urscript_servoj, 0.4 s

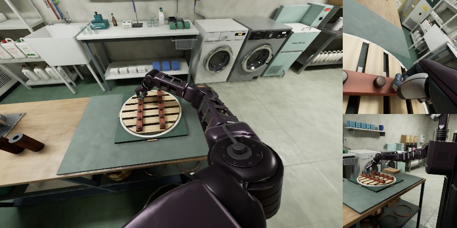R joints 58 42 -56 73 67 -56 -4, 620 -223 69, 0 0 -100, 90 44 0, 0, tips 29 54 85, 17 35 53, 4 34 53, -8 32 50, -19 32 46. Torso joints 630. Base. Head -38 52. Camera 110 -49 565, 49 -38 -78, -62 -78 0
servoj([1.0124, 0.7390, -0.9779, 1.2703, 1.1669, -0.9763, -0.0702])
rq_move(255)
set_thumb([0.029, 0.054, 0.085])
set_index([0.017, 0.035, 0.053])
set_middle([0.004, 0.034, 0.053])
set_ring([-0.008, 0.032, 0.050])
set_little([-0.019, 0.032, 0.046])
set_torso([0.630])
set_base([0.000, 0.000, 0.0000])
set_head([-0.6682, 0.8995])

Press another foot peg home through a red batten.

servoj([0.9830, 0.7201, -0.9811, 1.2270, 1.1638, -0.9368, -0.0983])
set_thumb([0.029, 0.055, 0.085])
set_middle([0.005, 0.034, 0.054])
set_little([-0.018, 0.032, 0.046])
